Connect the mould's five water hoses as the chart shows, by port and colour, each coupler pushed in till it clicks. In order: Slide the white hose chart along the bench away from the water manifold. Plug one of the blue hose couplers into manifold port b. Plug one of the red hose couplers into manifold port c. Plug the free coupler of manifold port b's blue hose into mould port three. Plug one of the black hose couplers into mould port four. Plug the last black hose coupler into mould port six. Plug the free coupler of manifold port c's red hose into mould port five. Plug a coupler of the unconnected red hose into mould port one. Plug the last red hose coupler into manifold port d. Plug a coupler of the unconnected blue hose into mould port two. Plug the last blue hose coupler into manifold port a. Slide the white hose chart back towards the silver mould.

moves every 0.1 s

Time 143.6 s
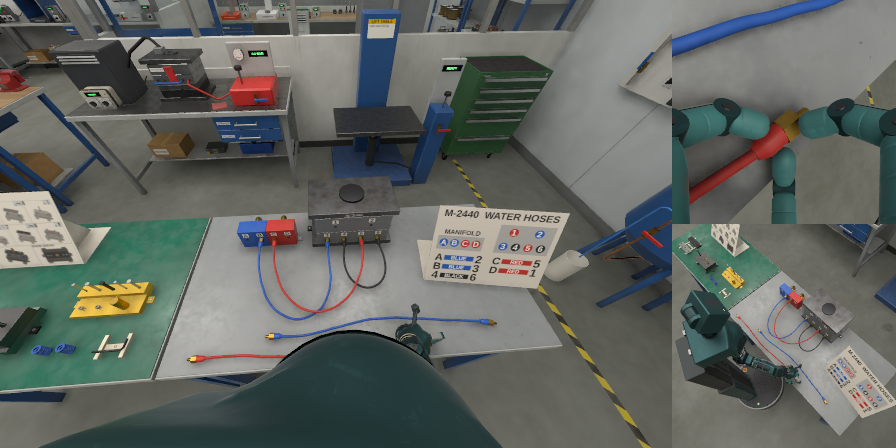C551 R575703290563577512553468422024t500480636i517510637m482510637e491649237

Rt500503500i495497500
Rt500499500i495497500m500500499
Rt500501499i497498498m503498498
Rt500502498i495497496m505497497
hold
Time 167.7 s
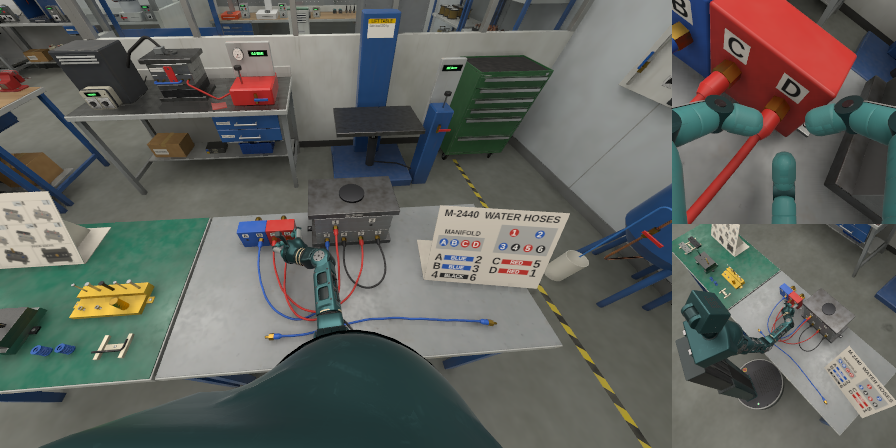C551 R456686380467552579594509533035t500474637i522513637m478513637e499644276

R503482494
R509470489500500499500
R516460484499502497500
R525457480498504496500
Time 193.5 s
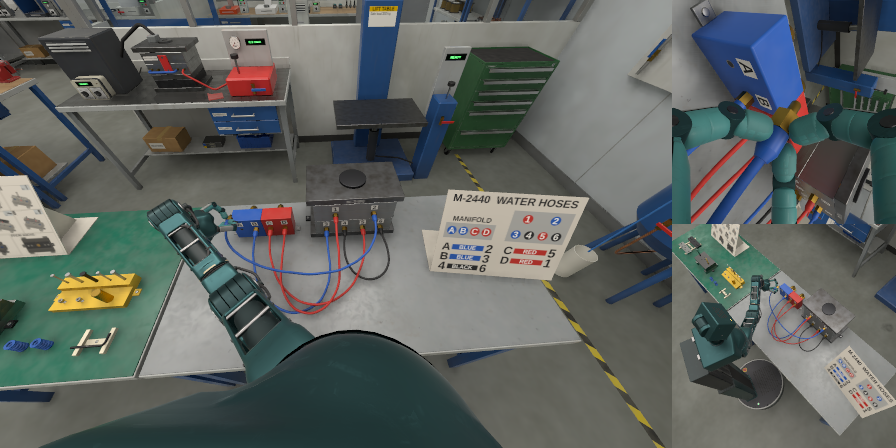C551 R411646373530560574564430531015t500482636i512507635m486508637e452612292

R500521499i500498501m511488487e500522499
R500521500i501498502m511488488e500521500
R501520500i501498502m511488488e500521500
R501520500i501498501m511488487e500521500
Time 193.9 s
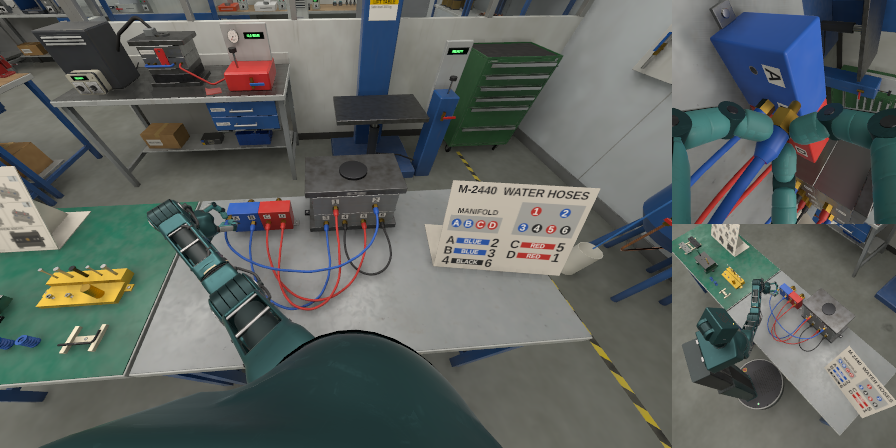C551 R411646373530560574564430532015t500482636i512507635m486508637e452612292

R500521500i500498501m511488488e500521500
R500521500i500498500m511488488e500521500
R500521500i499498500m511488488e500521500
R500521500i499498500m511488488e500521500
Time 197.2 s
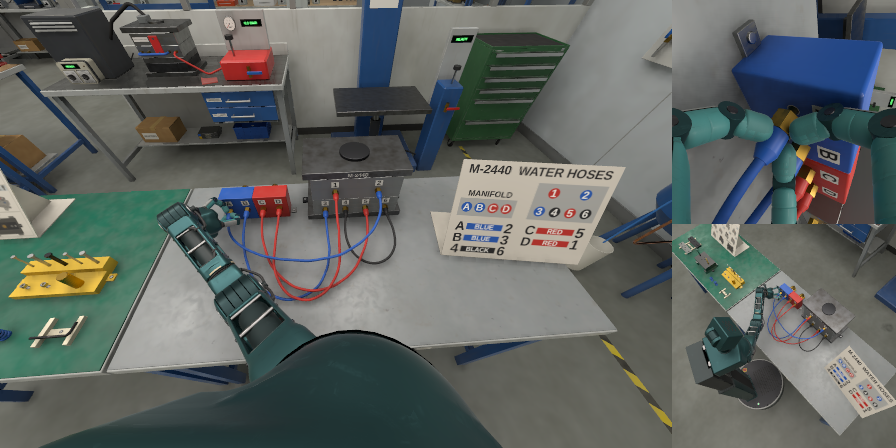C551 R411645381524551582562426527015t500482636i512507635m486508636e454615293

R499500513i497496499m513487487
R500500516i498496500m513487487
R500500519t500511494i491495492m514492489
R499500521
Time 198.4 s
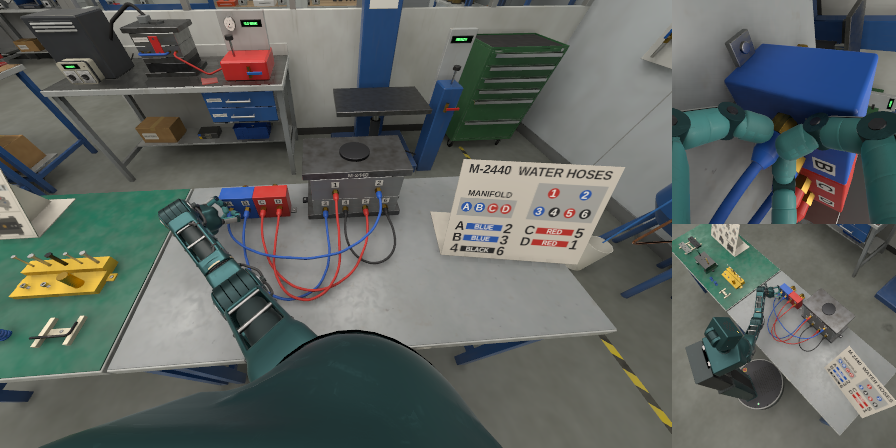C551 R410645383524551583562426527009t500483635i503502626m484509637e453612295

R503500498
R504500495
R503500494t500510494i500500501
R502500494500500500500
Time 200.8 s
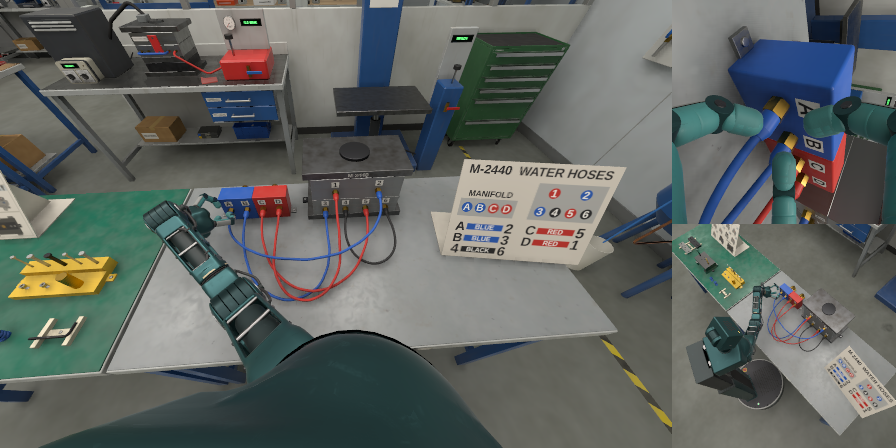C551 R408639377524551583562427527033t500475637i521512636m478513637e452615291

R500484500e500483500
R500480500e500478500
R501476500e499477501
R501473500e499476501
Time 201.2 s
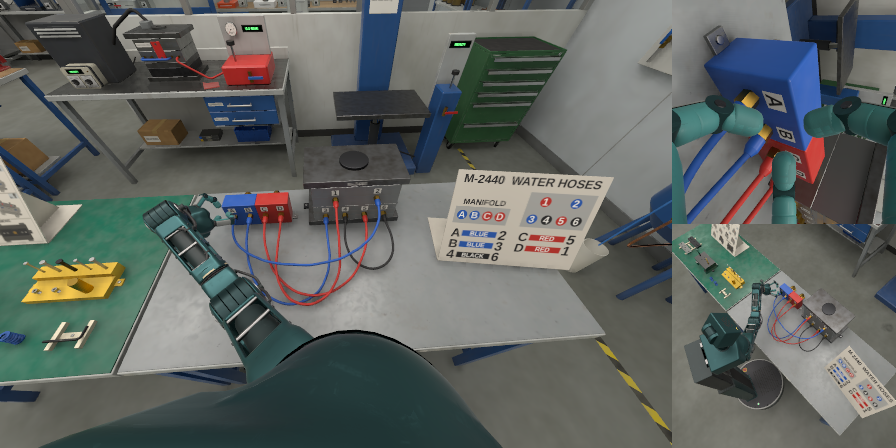C551 R408639377524551583562427527033t500475637i521512636m478513637e452616291

R500474500e499476501
R500476500e499477501
R500478500e499478500
R500479500e500478500
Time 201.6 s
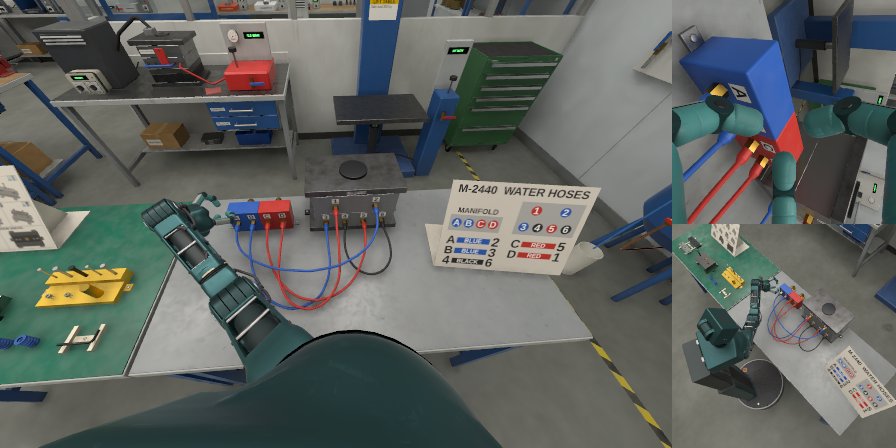C551 R408638377524551583562427527033t500475637i521512636m478513637e452615291

R500479500e500478500
R500478500e500478500
R500479500e500478500
R500478500e500478500
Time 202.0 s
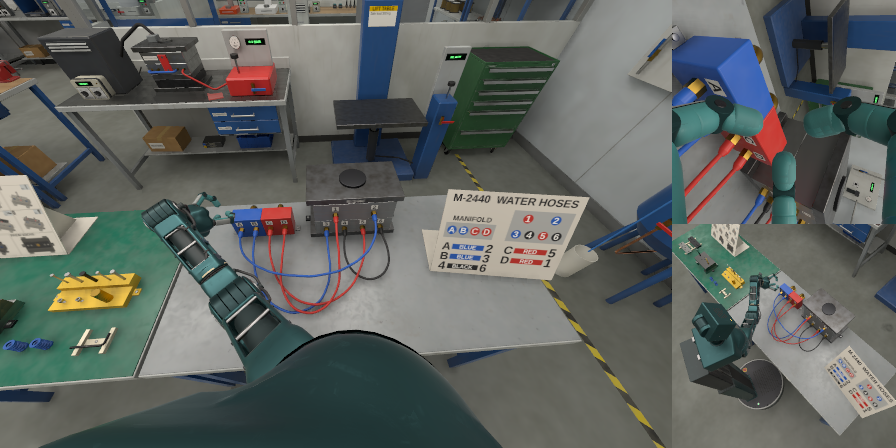C551 R408639377524551583562427527033t500475637i521512636m478513637e452616291

R501479500e500479500
R501479500e500479500
R500480500e500478500
R500483500e500479500
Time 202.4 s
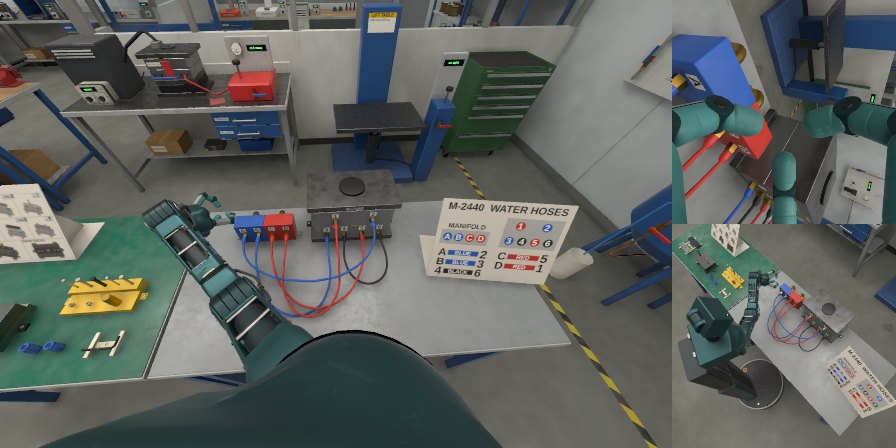C551 R408639377524551583562427527033t500475637i521512636m478513637e452615291

R500488500e500485499
hold
hold
R500499500
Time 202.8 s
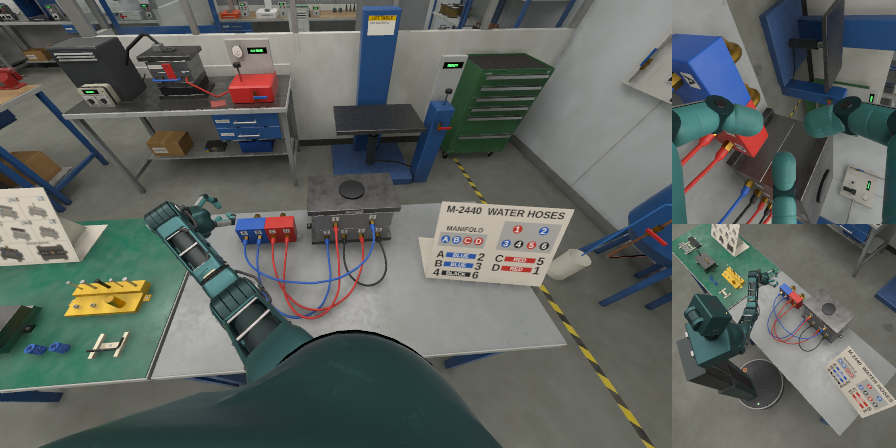C551 R408640377524551583562427527033t500475637i521512636m478513637e452615291

hold
hold
R508496499500501500500t500498500i503501501m498501500
R518493498500503500500t500495500i505503501m496503500
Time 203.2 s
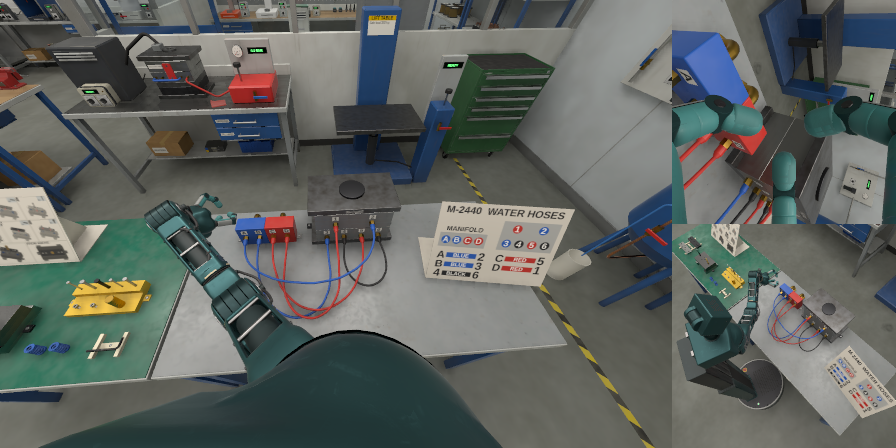C551 R410639377525551583563427526036t500473637i522513636m477513637e453616291

R533491500500508499500
R547489503500514499500
R554490506500519499500
R556492508500523499500
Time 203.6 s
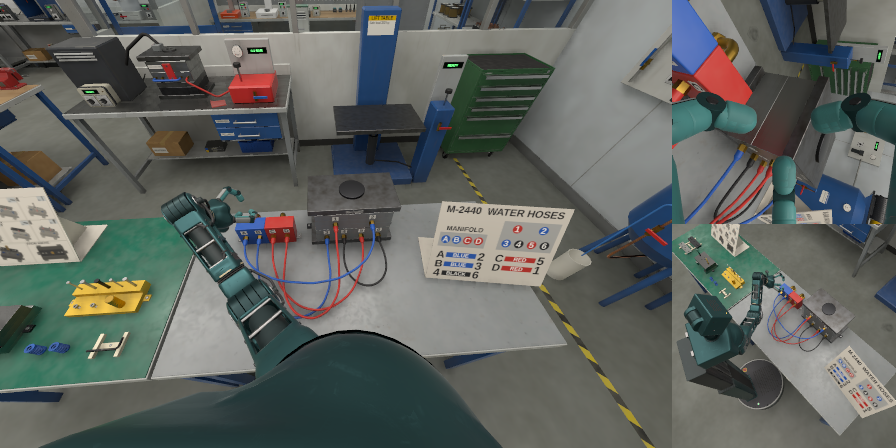C551 R431635378543550575566426512044t500470637i526515637m474515637e458620292

R556493509501525499500
R555493510501525499500
R556493509501524499500
R556493509501524499500
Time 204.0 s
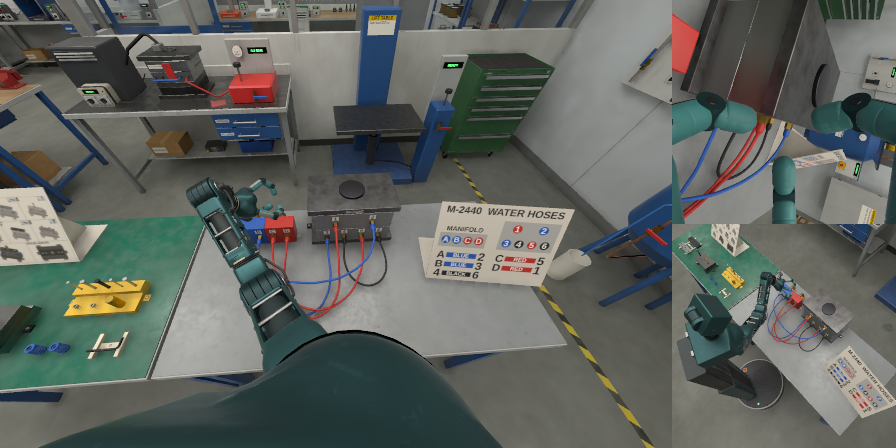C551 R457632381568549555565425486044t500470637i526515637m474515637e464618297

R557494508501524499500
R557495508502523499500
R558496508502522499500
R558497507503522499500
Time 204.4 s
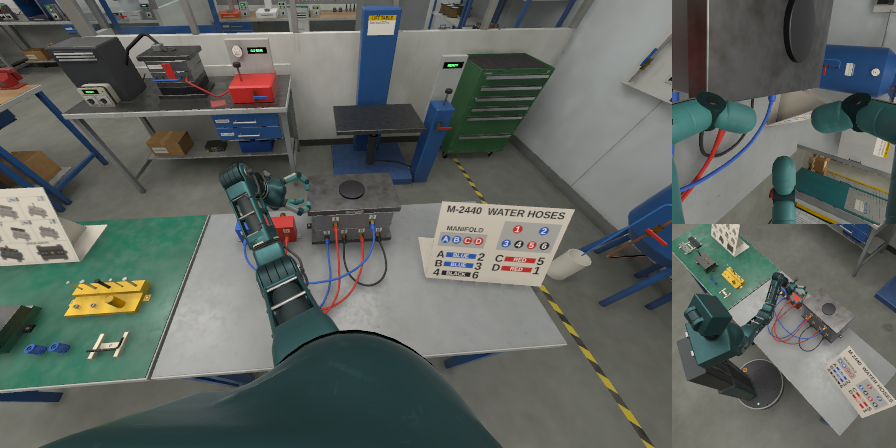C551 R482630384583547530555425463044t500470637i526515637m474515637e471616305

R558497506503522499500
R559498505504521499500
R560499504505520500500
R559500503505520500500
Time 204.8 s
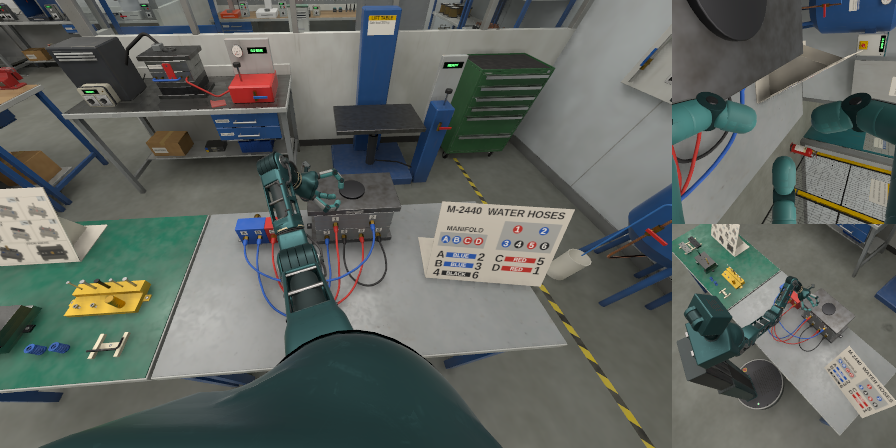C551 R508629385589546505540428443044t500470637i526515637m474515637e481613311

R560500502505519500500
R560500501507518500500
R560500499508517500500
R560501498508516500500
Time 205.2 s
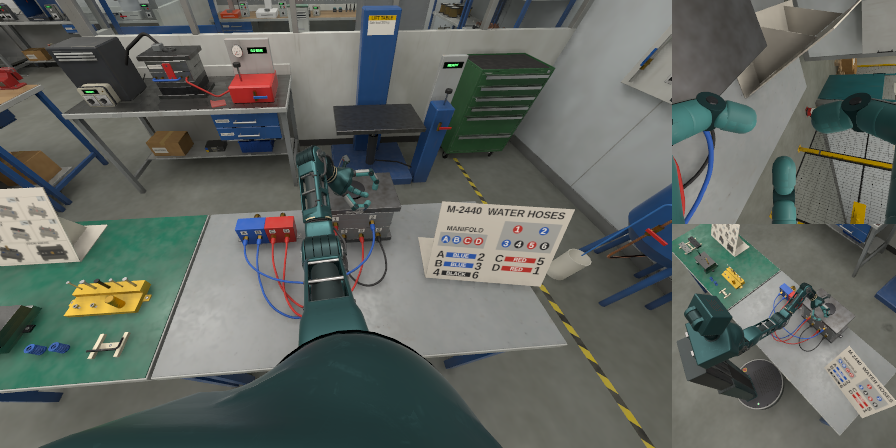C551 R534630384587546485522435427044t500470637i526515637m474515637e493610316

R560503497508515500500
R560504497508514500500
R560506495508513499500
R559508494508512499500
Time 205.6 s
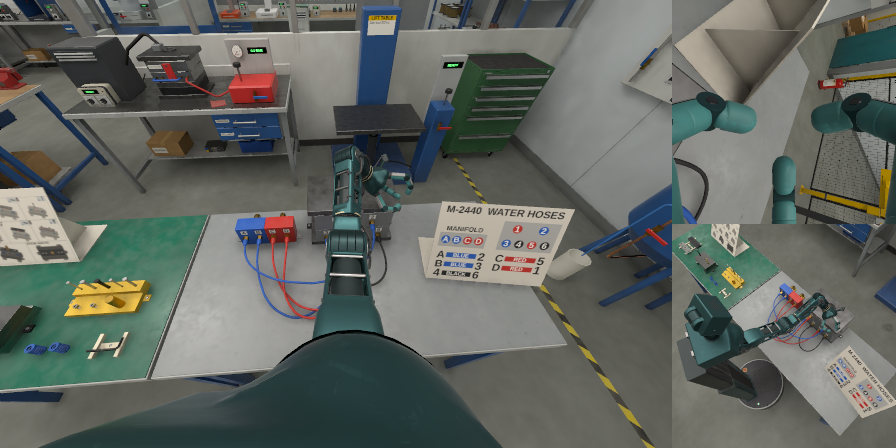C551 R561632381583548472504444417044t500470637i526515637m474515637e507607318

R558513492507511499500
R556517491506510499500
R550523489505507500500
R540525489503504500500
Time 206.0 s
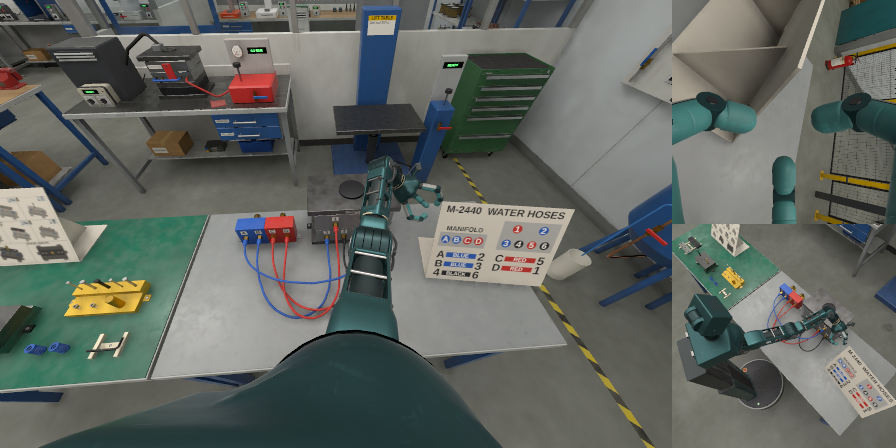C551 R583640377579550465492451413044t500470637i526515637m474515637e520605318

R526521492502502500500
R513513495
R505507498
hold
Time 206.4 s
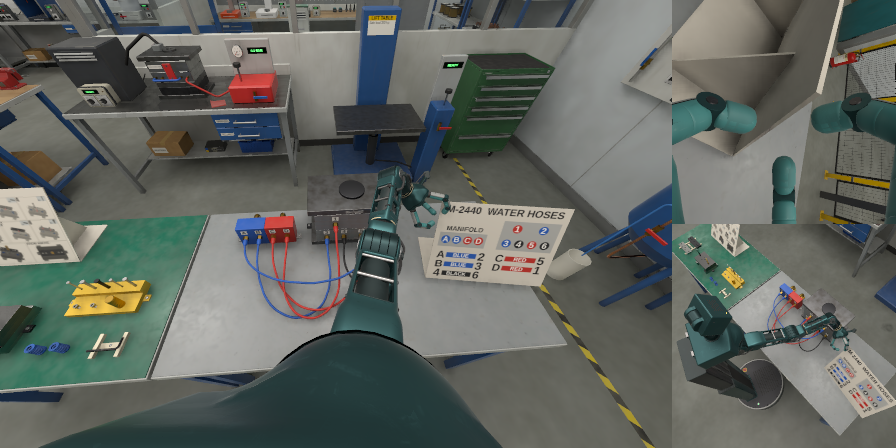C551 R589646375579551464491452413044t500470637i526515637m474515637e524606317

hold
hold
R508511493i497498500m503498500
R516521487t500502500i495497500m505497500
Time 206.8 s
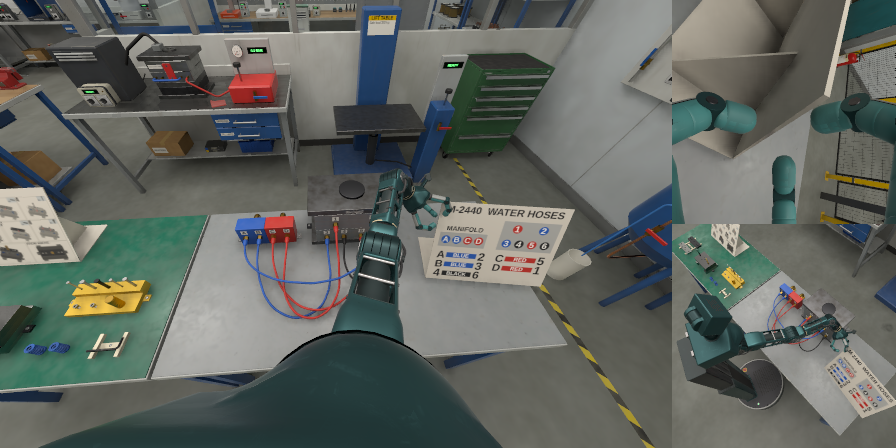C551 R592649373579551464491452413042t500470637i525514637m475514637e525607316

R519523486
R517518489t500506500i495497500m505497500
R513513492i495497500m505497500
R508508495t500504500i495497500m505497500
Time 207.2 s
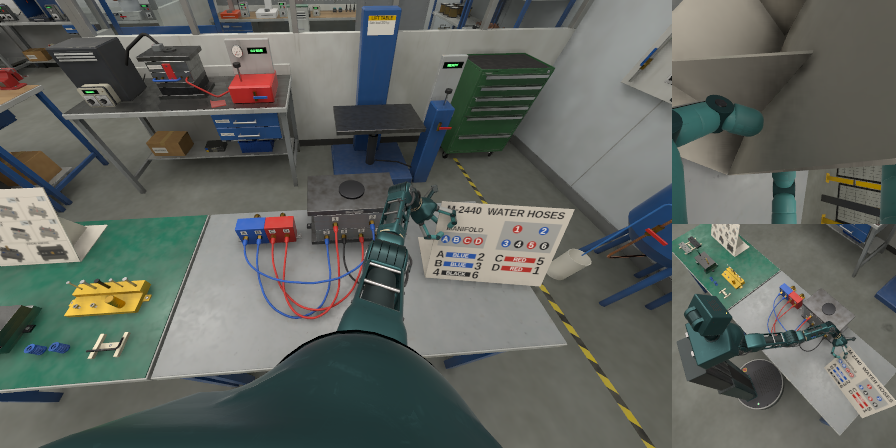C551 R598656369579551464491452413028t500475637i519511637m481511637e528610312

R504503498t500503500i495497500m505497500
R501501499t500504500i495497500m505497500
Rt500504500i495497500m505497500
Rt500505500i495497500m505497500
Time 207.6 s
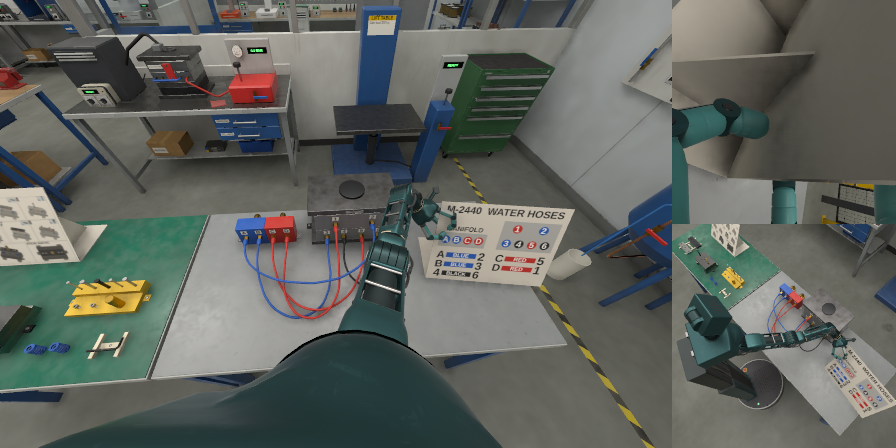C551 R599656368579551464491452413017t500480637i513507637m487507637e529611312

Rt500505500i495497500m505497500
Rt500505500i495497500m505497500
Rt500505499i495497499m505497499
Rt500505499i495497499m505497499
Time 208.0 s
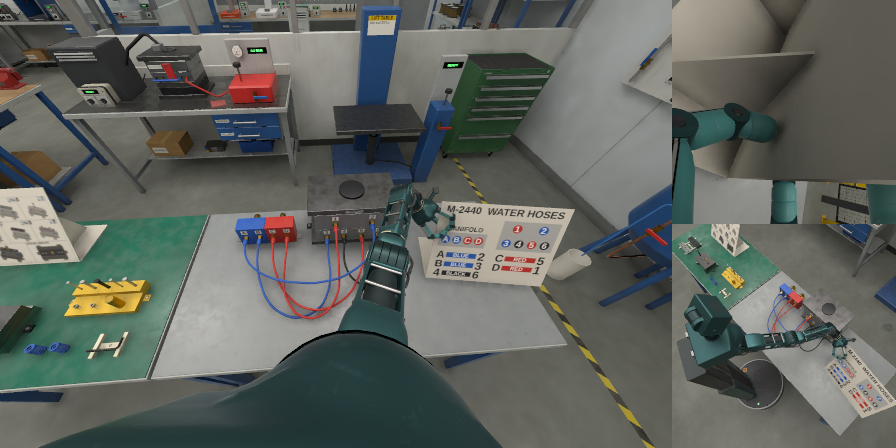C551 R599656368579551464491452413004t500486636i507504637m492504637e529611312

Rt500505500
Rt500503498i495497496m505497496
Rt500509493i486492487m514492487
Rt500515487i479488477m521488477
Rt500516486i477487475m523487475
Rt500518486i477487476m523487476
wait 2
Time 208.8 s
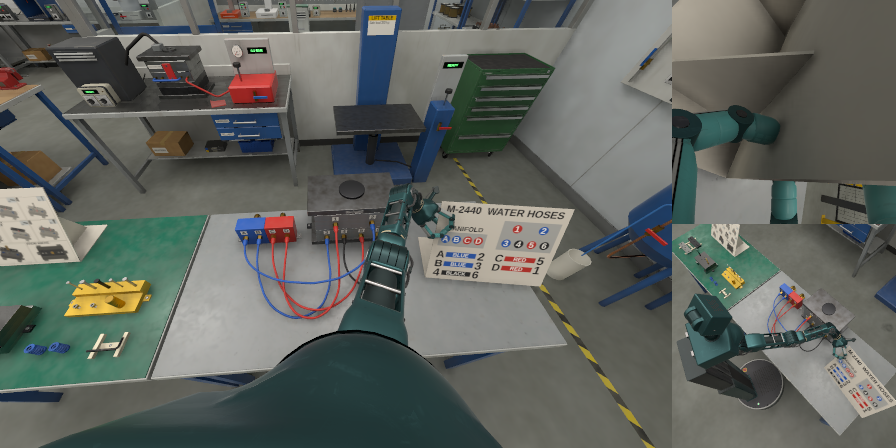C551 R599656368579550464491452413000t500488636i506503636m494503637e529611312

R494500493500497499500i477487475m523487475
R487500484500494499500
R482500476501491500500
R479500470501490500500
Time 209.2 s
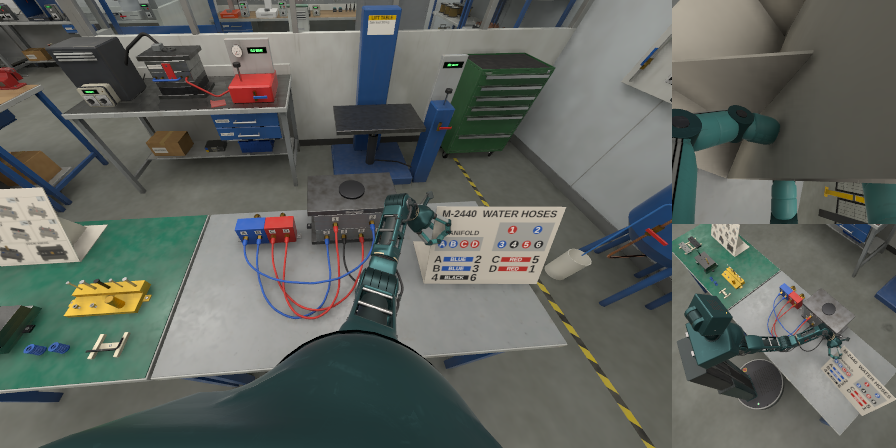C551 R593656361582550473500452412000t500488636i505503636m494503637e524624302

R477500464500489500500
R476500461500488500500
R475500459500487499500
R475500459499487499500
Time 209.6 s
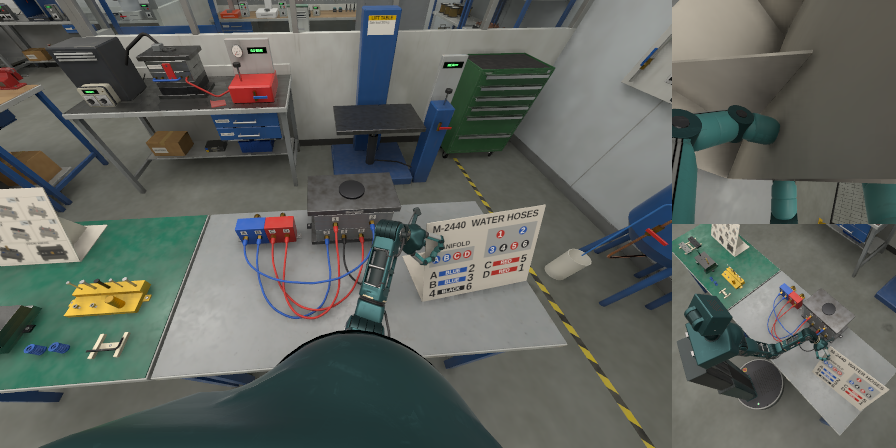C551 R582656345586550489517452414000t500488636i505503636m494503637e516641280

R474500460499488500500
R473500463500490500500
R471500467500491500500
R470500470500491500500
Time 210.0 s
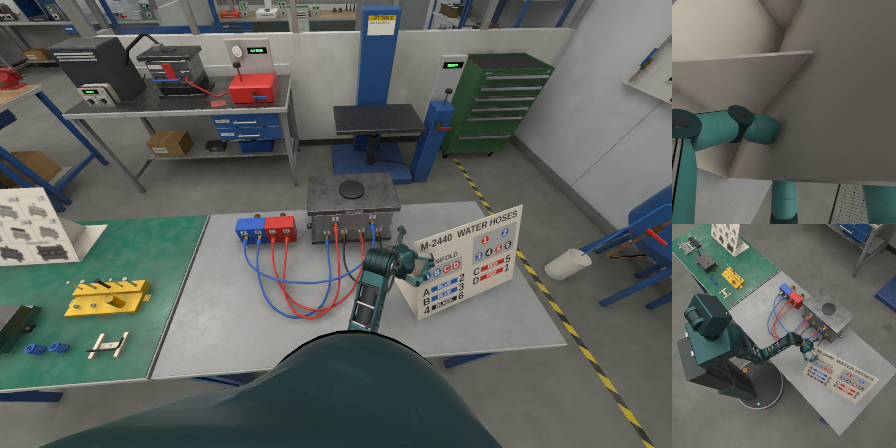C551 R570656330586550503531452418000t500488636i505503636m494503637e509649260

R470500471500491500500
R471500473500492500500
R475500476500493500500
R480500482500495500500
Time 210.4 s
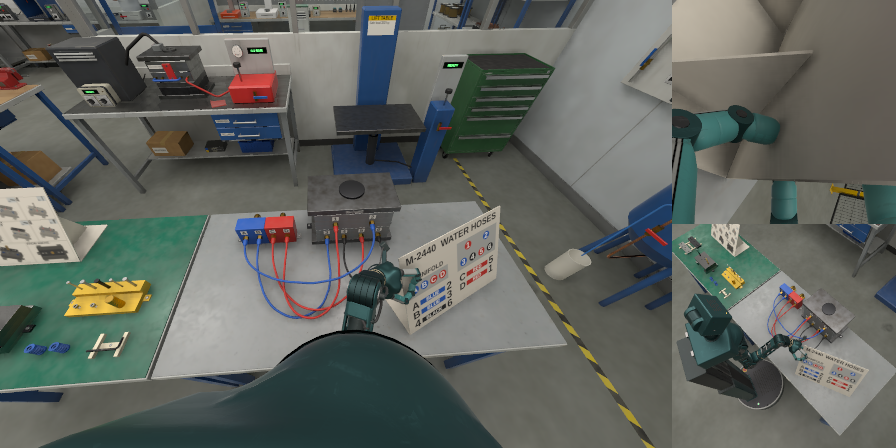C551 R558656319586550513540452422000t500488636i505503636m494503637e503650243

R486500488500496500500
R494500495
R499500499
hold
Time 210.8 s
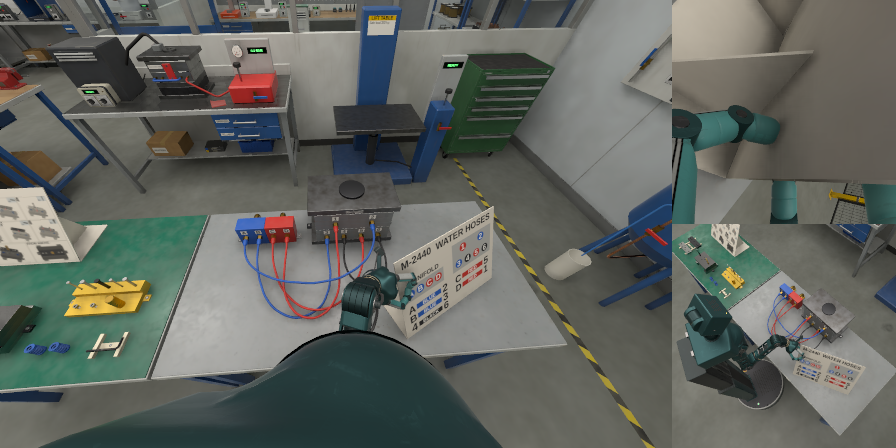C551 R555656317585550516542451423000t500488636i505503636m494503637e502650237

hold
R493500499
R486500498
R480500497
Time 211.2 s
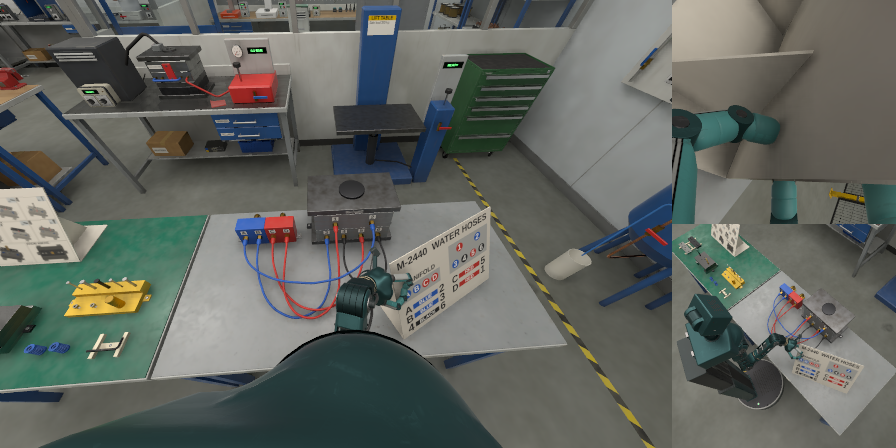C551 R551656317585550515542451423000t500488636i505503636m494503637e502650236

R477500496
R474500496
R474500496
R474500496
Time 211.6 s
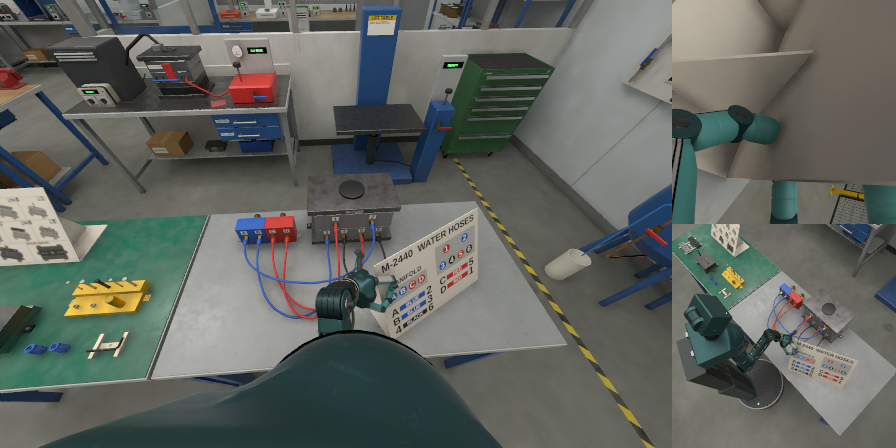C551 R540656315585550516542452423000t500488636i505503636m494503637e504650234

R474500496501499501500
R473500496
R473500496
R473500498
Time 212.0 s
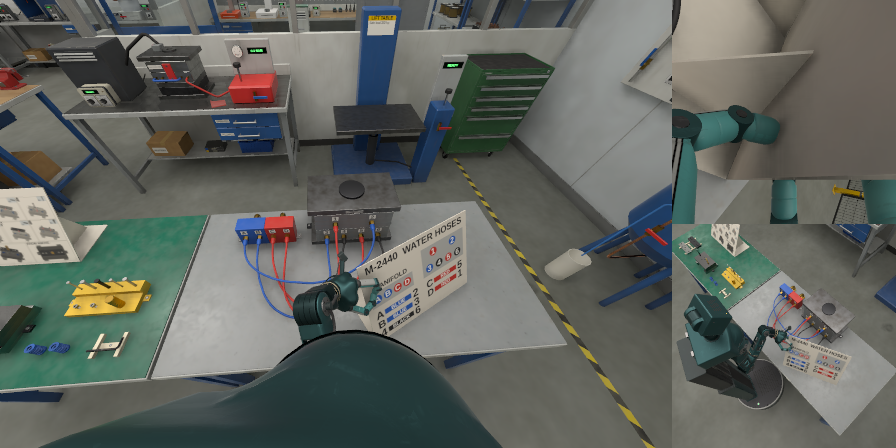C551 R529656313585550517543452423000t500488636i505503636m494503637e507650235

R473500500
R473500504499501500500
R473500506499503500500
R473500508500504501500
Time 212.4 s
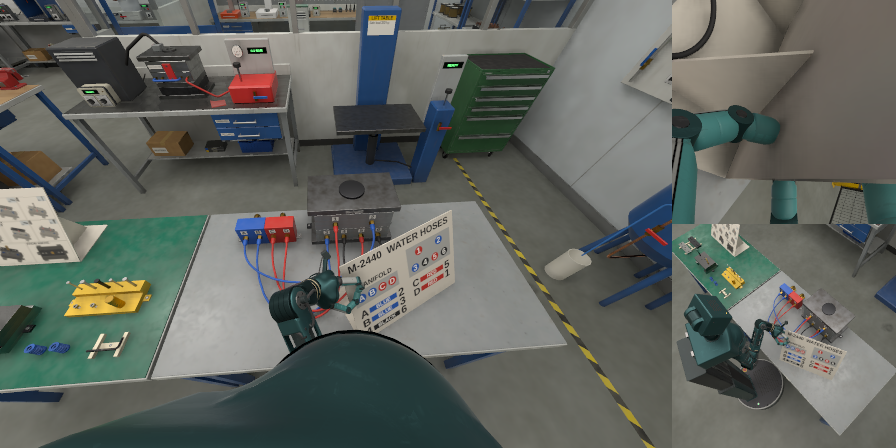C551 R518656314586550514541451423000t500488636i505503636m494503637e505650242

R474500509501503501500
R474500509500503500500
R474500509500504500500
R475500511500504501500
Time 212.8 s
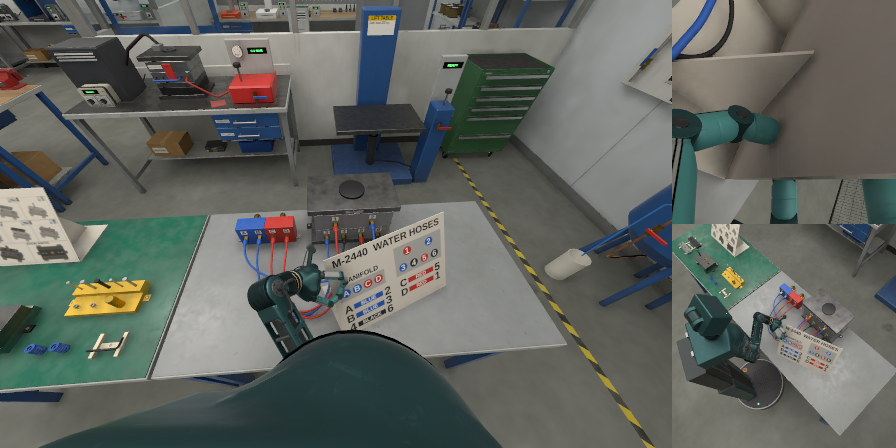C551 R506656319586550509536452420000t500488636i505503636m494503637e498650251

R475500512500504501500
R475500513500504501500
R476500514500505500500
R477500515501506500500
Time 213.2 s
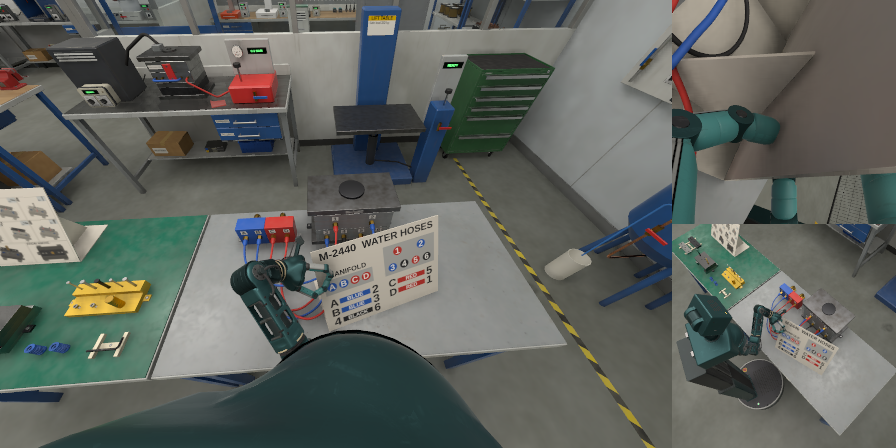C551 R496656324587550502529452418000t500488636i506503636m494503637e490648261

R477500515501506501500
R478500515500505501500
R479500514500504500500
R483500512500503500500
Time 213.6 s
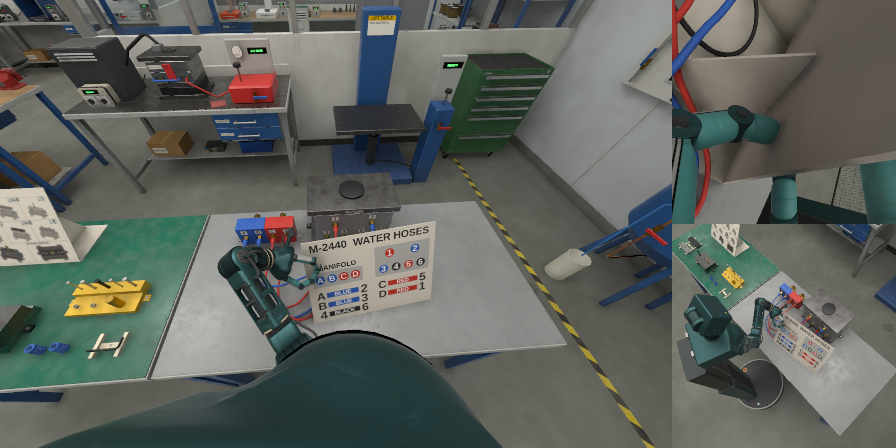C551 R487656330587549494522452415000t500488636i506503636m495503637e481643270

R487500510500503501500
R492500506
hold
hold
hold
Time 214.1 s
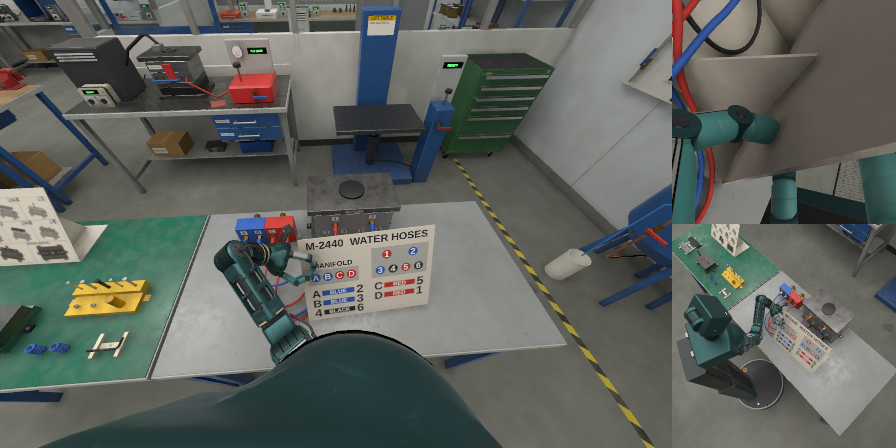C551 R485656331586550491519452415000t500488636i506503636m495503637e478641274

R499501501501496500500
R500501501501494500500
R500501500500492500500
R501500500500490500500
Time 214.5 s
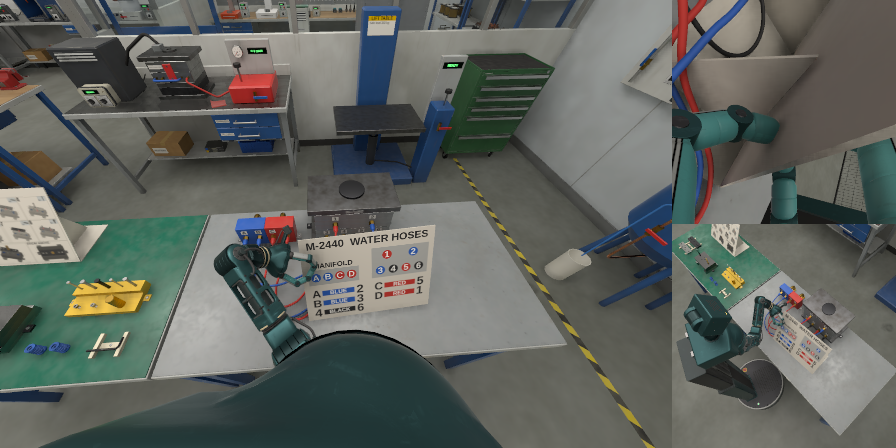C551 R485656331587550497524452416000t500487637i506503636m495503637e480642272

R502500499500489500500
R502500499500490500500
R502500499500492500500
R501501499500493500500t500519483i478487476
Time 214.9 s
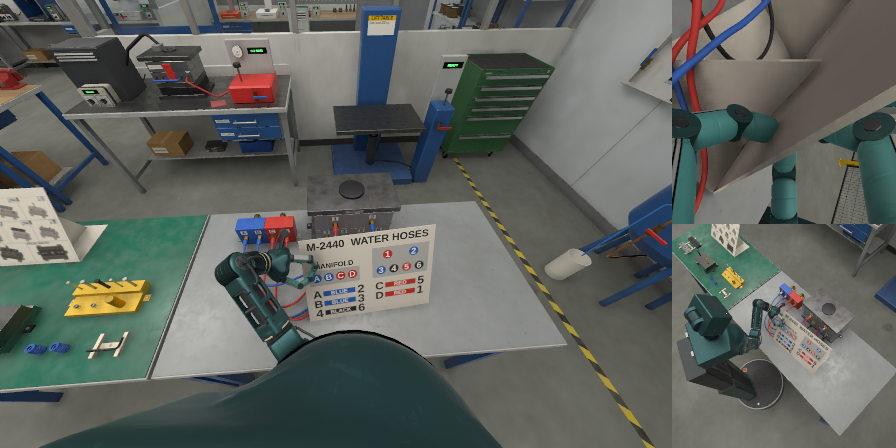C551 R486656331586550507535452419001t500487637i506503636m495503637e483645267

R500501500
hold
hold
R506501500
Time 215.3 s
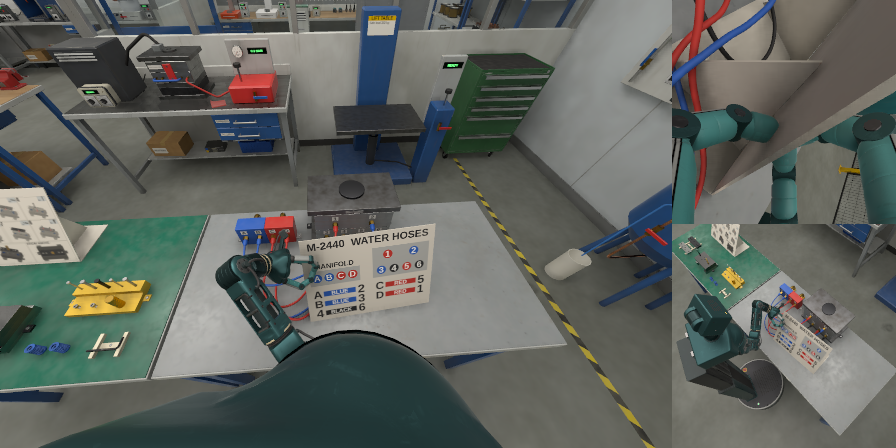C551 R486656331586550510537452420001t500487637i506503636m495503636e484645266

R512501499
R517501499
R520501501
R517501502
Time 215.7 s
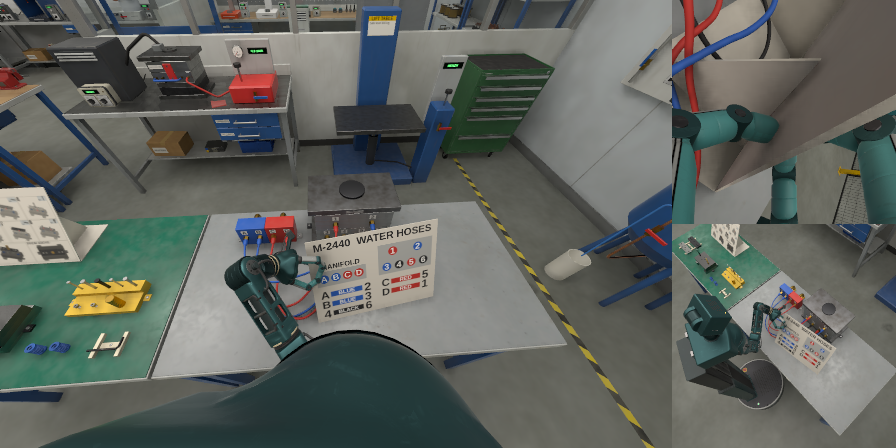C551 R492656330586550510537452420000t500487637i506503636m495503636e488646264

R510501503
R498501503
R487501503
R481501503
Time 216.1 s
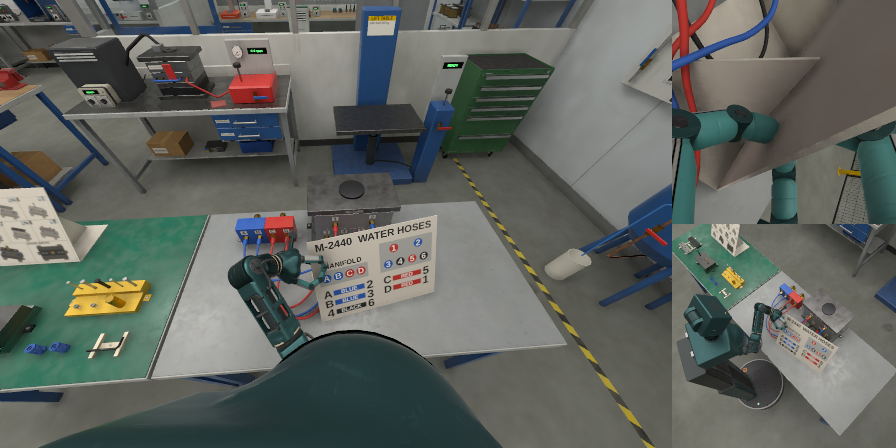C551 R492656331586550510537452420000t500487637i506503636m495503636e487646265

R480501502
R487501501
hold
hold
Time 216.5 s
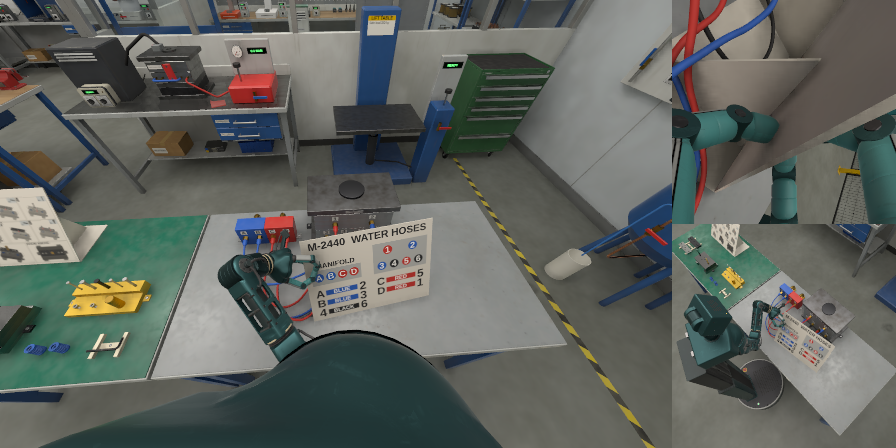C551 R487656331586550510537452420000t500487637i506503636m495503636e484645266

hold
R499500500500500500500
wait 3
Rt500513490i486491487m515491486
Rt500502498i497498498m503498498
